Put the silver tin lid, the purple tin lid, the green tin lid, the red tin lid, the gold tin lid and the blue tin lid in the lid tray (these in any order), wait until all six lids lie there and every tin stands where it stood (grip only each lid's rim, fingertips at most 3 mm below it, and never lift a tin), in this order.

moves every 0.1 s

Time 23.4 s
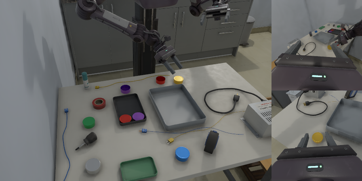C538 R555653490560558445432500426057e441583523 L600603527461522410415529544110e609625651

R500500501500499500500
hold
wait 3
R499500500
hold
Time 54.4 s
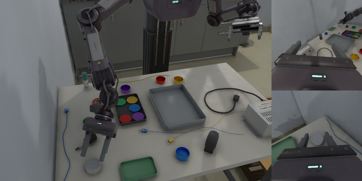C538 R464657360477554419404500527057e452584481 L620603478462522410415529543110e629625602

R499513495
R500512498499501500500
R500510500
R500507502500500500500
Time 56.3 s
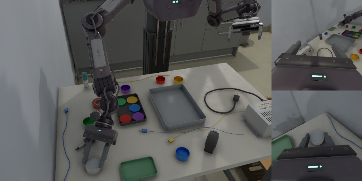C538 R464663359477554419404500528051e456588479 L620603478462522410415529543110e629625602

R501485503
R503478509
R506474518500501500500
R510476531501502501500
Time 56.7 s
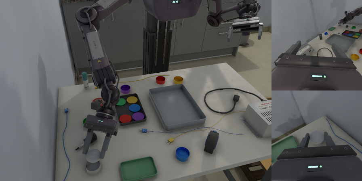C538 R466654364476554420404500529051e450583482 L620603478462522410415529543110e629625602

R514481542502502501500
R516485547502503501500
R517489549502504502500
R517492549503504502500
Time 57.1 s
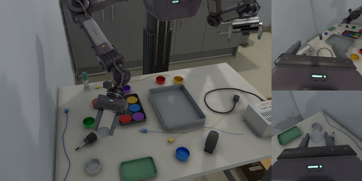C538 R473648385471556423406497533051e441575490 L620603478462522410415529543110e629625602

R517495550503504502500
R517497550503504502500
R517498550503504502500
R516500551504505501500
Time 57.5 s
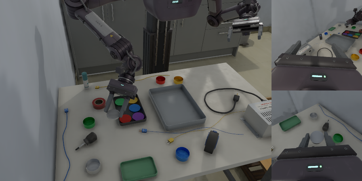C538 R480647407465559427408493538051e438571494 L620603478462522410415529543110e629625602

R516502550503505501500
R515504544502504502500e508517492
R513506539502503501500e512527493
R511509534502502501500e512539500
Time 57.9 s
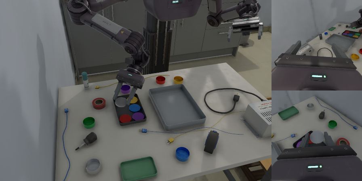C538 R486649425461561430410490542051e440577492 L620604478462522410415529543110e629625602

R508514530502502501500e510544510
R505516522e508530511
R502515511e504505501
R500510503e501491494
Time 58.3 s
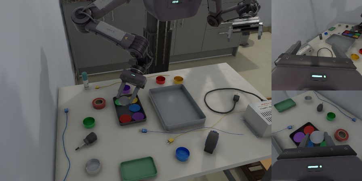C538 R488655432460561432410489543051e442588495 L620603478462522410415529543110e629625602

Re501492496
R500501501
hold
hold
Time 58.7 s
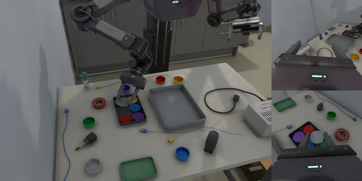C538 R487656432460561432410489543051e442585493 L620603478462522410415529543110e629625602

hold
hold
R499500498502501501500
R498502495505501501500e504518508
R497506494508501502500e506523510
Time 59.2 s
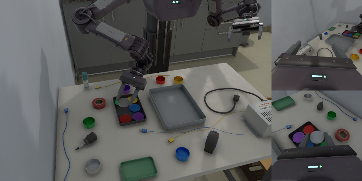C538 R487657431459564435411487543051e443589495 L620603478462522410415529543110e629625602

R497507495508501502500e511528510
R498508497507501502500e513529510
R499508499507501502500e513526506
R500509501505501501500e508512502
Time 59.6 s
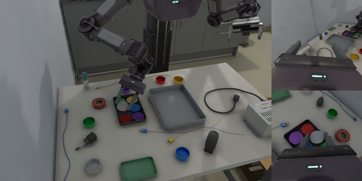C538 R486660429456570443412479542051e448600499 L620603478462522410415529543110e629625602

R500509501e501500499
R500507501501500500500e497495498
R500504501e497495499
Re498496499
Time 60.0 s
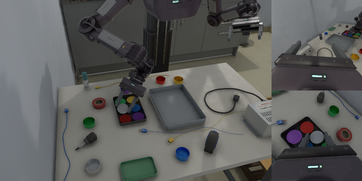C538 R486664429455571445412477542051e447600499 L620603478462522410415529543110e629625602

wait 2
R500499501
R500499501500500500514
R500499501500500500506
hold
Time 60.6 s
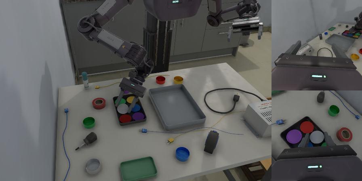C538 R486664429456571445412477542051e447599499 L620603478462522410415529543110e629625602

hold
hold
hold
R500498501
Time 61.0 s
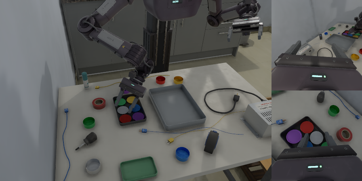C538 R486664429456571445412477542057e447599499 L620603478462522410415529543110e629625602

R501492501e504512508
R501486501499499500500e506519515
R499479503497497499500e494503513
R499475504495495498500e483481507
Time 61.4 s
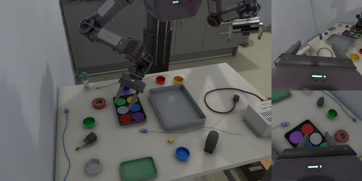C538 R486659429457570443411479540057e447602503 L620604478462522410415529543110e629626602

R500483504e486482501
Re496494499
hold
hold
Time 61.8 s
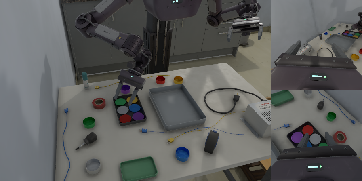C538 R486655430460569440410481538057e443598504 L620603478462522410415529543110e629625602

R500489504496496498540e482464494
R499479508493492496540e469425489
R498477510493491496540e475411489
R499479510494491496540
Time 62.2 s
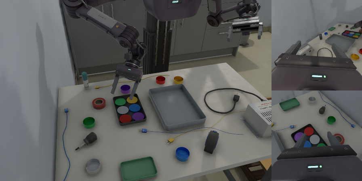C538 R485647433470565430405489530081e434572500 L620603478462522410415529543110e629625602

R500480510494491495536
R500480510494491495500
R499478510494492495500e527421483
R500478509495493496500e535434480
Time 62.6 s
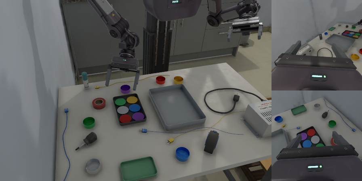C538 R485638437483560422402497519110e439537496 L620603478462522410415529543110e629625602

R502479508497495497500
R501481507498497498500
R499486506
R498492504
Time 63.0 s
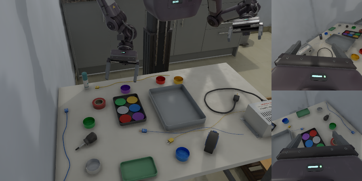C538 R485632439488559420401500515110e449521494 L620603478462522410415529543110e629625602

hold
hold
hold
hold
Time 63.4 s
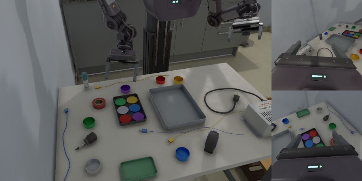C538 R485631439488559420401500515110e449520495 L620603478462522410415529543110e629625602

hold
R500499502
hold
hold
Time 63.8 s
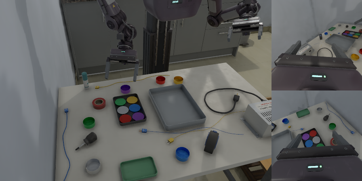C538 R485631439488559420401500515110e449520495 L620603478462522410415529543110e629625602

hold
hold
hold
hold
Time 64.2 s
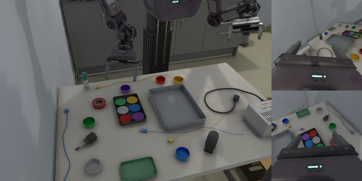C538 R485631439488559420401500515110e449520495 L620603478462522410415529543110e629625602

hold
hold
hold
hold
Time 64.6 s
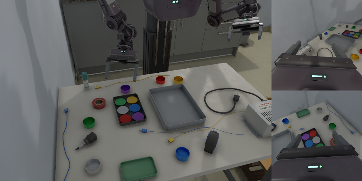C538 R485631439488559420401500515110e449520495 L620603478462522410415529543110e629625602

done
